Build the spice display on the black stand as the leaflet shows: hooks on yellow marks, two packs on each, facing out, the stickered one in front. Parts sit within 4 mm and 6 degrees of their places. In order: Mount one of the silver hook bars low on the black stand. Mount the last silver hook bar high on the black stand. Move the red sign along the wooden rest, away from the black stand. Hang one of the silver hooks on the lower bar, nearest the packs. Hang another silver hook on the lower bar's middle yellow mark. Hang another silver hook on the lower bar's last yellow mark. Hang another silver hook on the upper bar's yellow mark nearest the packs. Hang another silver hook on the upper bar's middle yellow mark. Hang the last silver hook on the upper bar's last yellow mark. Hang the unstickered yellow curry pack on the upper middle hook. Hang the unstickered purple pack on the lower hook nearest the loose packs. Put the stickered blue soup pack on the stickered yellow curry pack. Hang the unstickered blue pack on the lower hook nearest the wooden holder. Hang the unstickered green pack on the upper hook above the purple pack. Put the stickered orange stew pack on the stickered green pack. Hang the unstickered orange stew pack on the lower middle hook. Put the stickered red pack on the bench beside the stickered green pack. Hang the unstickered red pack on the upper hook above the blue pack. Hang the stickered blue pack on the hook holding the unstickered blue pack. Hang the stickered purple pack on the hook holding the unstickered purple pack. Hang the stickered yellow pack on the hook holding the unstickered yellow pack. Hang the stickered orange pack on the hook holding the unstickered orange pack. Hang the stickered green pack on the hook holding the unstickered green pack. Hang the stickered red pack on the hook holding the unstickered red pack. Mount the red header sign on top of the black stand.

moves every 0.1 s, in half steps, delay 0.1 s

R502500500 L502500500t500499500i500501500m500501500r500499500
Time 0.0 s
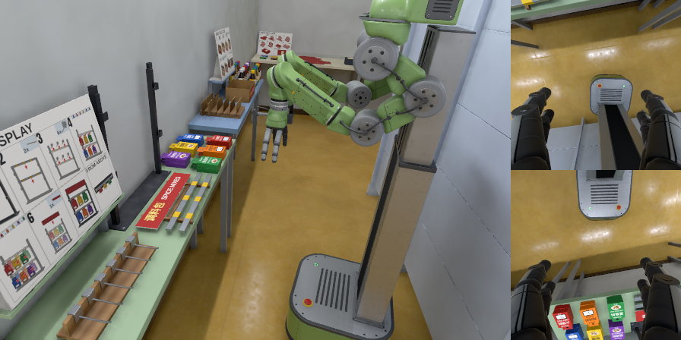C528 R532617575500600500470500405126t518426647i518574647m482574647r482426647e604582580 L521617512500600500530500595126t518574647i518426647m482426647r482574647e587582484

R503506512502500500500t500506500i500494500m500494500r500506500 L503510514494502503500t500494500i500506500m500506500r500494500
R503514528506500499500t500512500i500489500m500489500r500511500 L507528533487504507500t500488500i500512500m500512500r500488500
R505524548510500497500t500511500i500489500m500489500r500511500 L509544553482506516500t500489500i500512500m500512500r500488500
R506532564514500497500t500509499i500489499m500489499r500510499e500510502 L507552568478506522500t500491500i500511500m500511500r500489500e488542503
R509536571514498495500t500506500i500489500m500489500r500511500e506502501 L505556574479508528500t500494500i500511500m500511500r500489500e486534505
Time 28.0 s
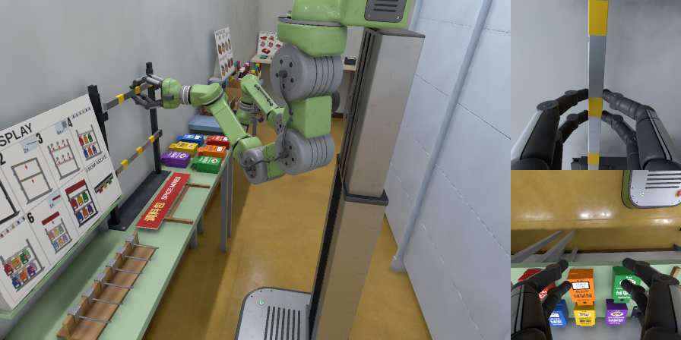C528 R486644594483599502487500401079t518452647i518547647m482547647r482453647e535599528 L404573514401501513501600500014t518514646i518485646m482484646r482514646e509599447

L486518498
L498526498500502500500
L504526497
L503520496
hold
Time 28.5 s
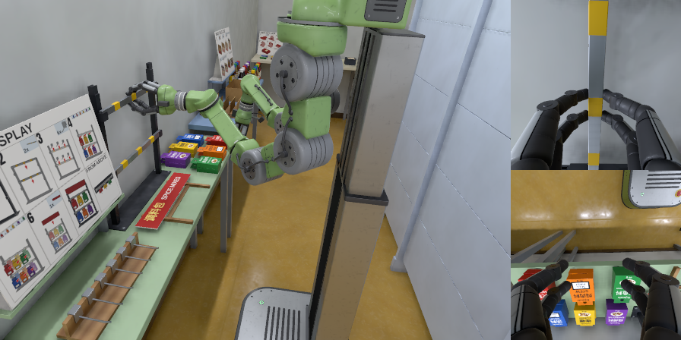C528 R486644594483599502487500401079t518452647i518547647m482547647r482453647e535599527 L402579514401501513501600500014t518514646i518485646m482484646r482514646e509600446

hold
hold
L502500498t500488495i500518492m500518493r500482492
Lt500501500i500501500m500501500r500499500
Li500499500m500499500r500501500
Lt500501500i500499500m500499500r500501500
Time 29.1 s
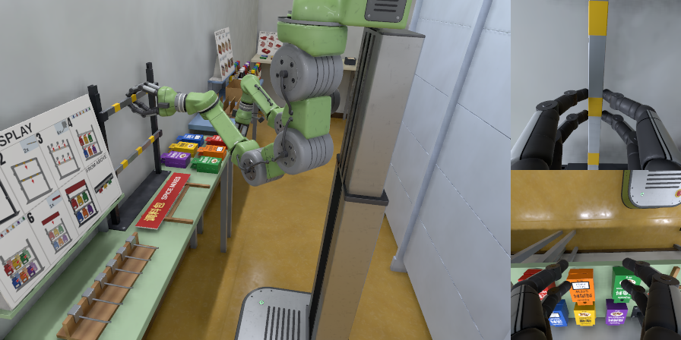C528 R486644594483599502487500401079t518452647i518547647m482547647r482453647e535599528 L402579514401501513501600500018t518516646i518482647m482482647r482516647e509600446

Lt500501500i500499500m500499500r500501500
Lt500502500i500498500m500498500r500502500
L502498498t500506500i500495500m500495500r500507500
Li500495500m500494500
Lt500504500i500497500m500497500
hold
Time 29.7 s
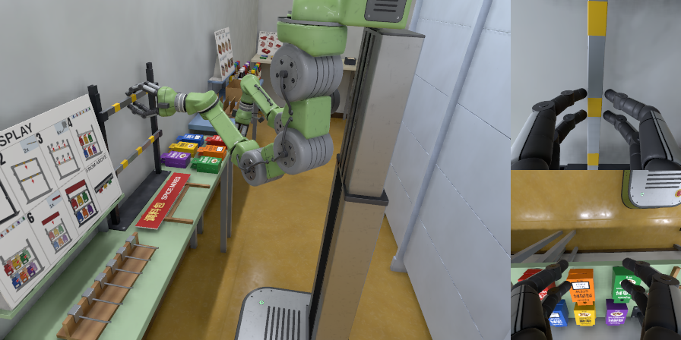C528 R486644594483599502487500401079t518452647i518547647m482547647r482453647e535599528 L402579514401501513501600500028t518522646i518477647m482477647r482522647e509600446

L516498496
L539498493
L555508491499500492500
L557524490497500480500
L551536491496498468500
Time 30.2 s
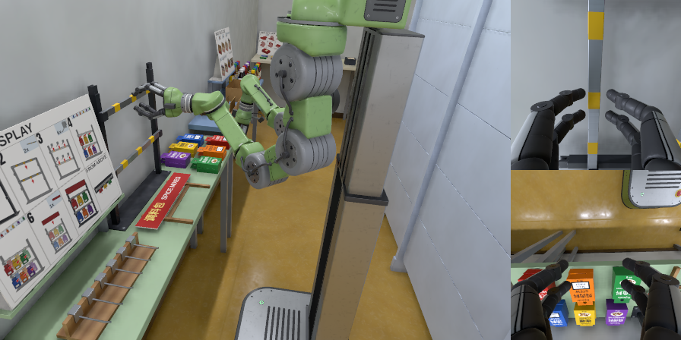C528 R486644594483599502487500401079t518452647i518547647m482547647r482453647e535599528 L410581513401505513505600500030t518522646i518477647m482476647r482523647e514601442

L543544492495498462500
L538548495497500460500
L536548495497500460500
L535546493495498460500
L535546493494498458500
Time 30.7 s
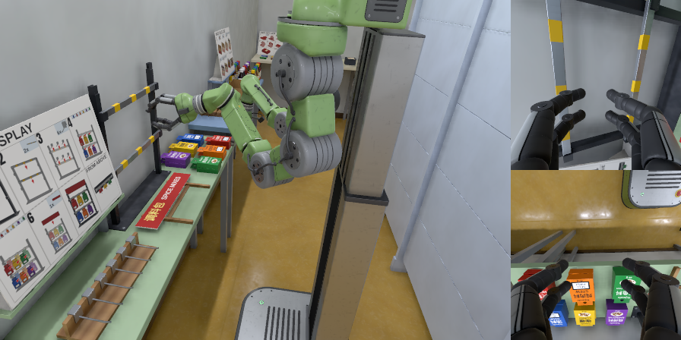C528 R486644594483599502487500401079t518452647i518547647m482547647r482453647e535599528 L421594511408538512538592496030t518523646i518477647m482477647r482523647e515598442

L531548494494500458500
L527548494495500460500
L524548495497500460500t500506500i500495500m500495500r500506500
L515552494496500458500t500512500i500489500m500489500r500511500
L509554495494500458500t500516500i500484500m500484500r500516500
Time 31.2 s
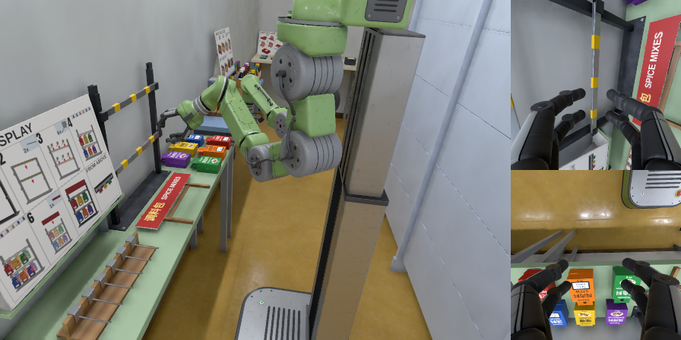C528 R486644594483599502487500401079t518452647i518547647m482547647r482453647e535599528 L429610510431572509571570492039t518528646i518473647m482472647r482528647e512594445

L503556496495498460500t500517500i500482500m500482500r500518500
L497558496495498460500t500516500i500482500m500483500r500518500
L493558495497500460500t500511500r500512500
L489558495496500458500i500493499
Re500498500 L489560495495500460500e449484527
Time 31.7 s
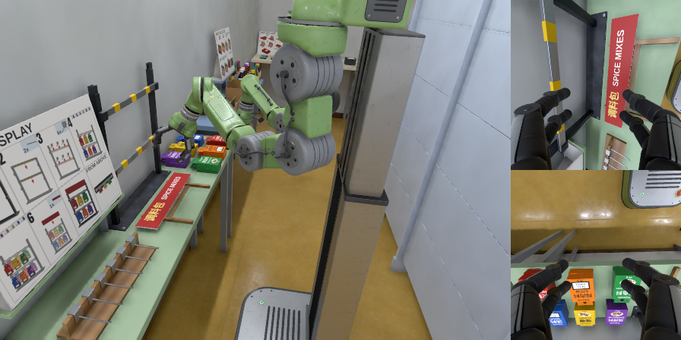C528 R486644594483599502487500401079t518452647i518547647m482547647r482453647e535599528 L429625510458591505590542490081t518549647i518451647m482452647r482549647e502589450

L490560497495500460500
L490562497497500460500m500499500
L486566498497500464500
L483580496498500468500
L484578498499500478500
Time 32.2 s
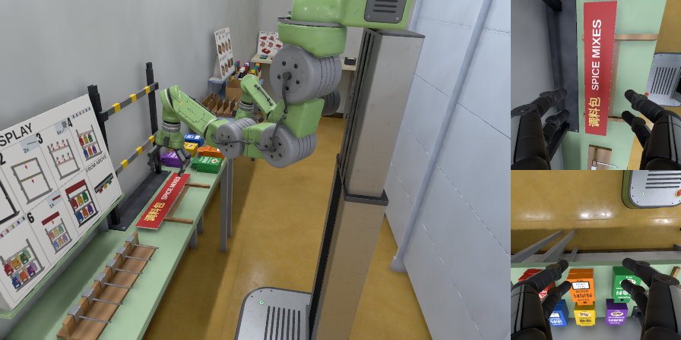C528 R486644594483599502487500401079t518452647i518547647m482547647r482453647e535598527 L426643509492600500599508489084t518550647i518450646m482450647r482550647e487583458

L488562498501500490500
L494538499
hold
L502500498
hold
